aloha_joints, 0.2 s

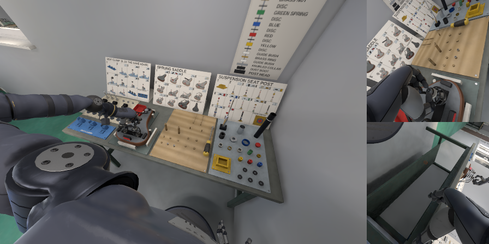R joints -50 12 -5 99 125 -31 135, 229 -164 702, 95 -2 -30, -5 98 -22, 96, tips 15 -12 123, 21 106 124, 4 106 125, -13 107 122, -28 104 102. L joints 58 109 -91 109 125 -28 -55, 341 503 921, 0 0 -100, -89 45 0, 5, tips 18 -33 107, 18 -61 108, 7 -44 74, -10 -40 66, -21 -39 60. Torso joints 740. Head 32 49. Camera 116 41 1449, 56 35 -75, 52 -85 0
[1.010, 1.897, -1.588, 1.895, 2.190, -0.487, -0.953, 0.05, 0.018, -0.033, 0.107, 0.018, -0.061, 0.108, 0.007, -0.044, 0.074, -0.010, -0.040, 0.066, -0.021, -0.039, 0.060, -0.871, 0.209, -0.089, 1.736, 2.187, -0.544, 2.349, 1.00, 0.015, -0.012, 0.123, 0.021, 0.106, 0.124, 0.004, 0.106, 0.125, -0.013, 0.107, 0.122, -0.028, 0.104, 0.102, 0.740, 0.551, 0.849]

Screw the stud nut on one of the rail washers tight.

[1.070, 1.873, -1.615, 1.849, 2.253, -0.595, -1.117, 0.00, 0.018, -0.038, 0.107, 0.019, -0.056, 0.108, 0.007, -0.044, 0.074, -0.010, -0.040, 0.065, -0.021, -0.039, 0.060, -0.871, 0.208, -0.088, 1.735, 2.189, -0.546, 2.348, 1.00, 0.015, -0.012, 0.123, 0.021, 0.106, 0.124, 0.004, 0.106, 0.125, -0.013, 0.107, 0.122, -0.028, 0.104, 0.102, 0.740, 0.551, 0.850]
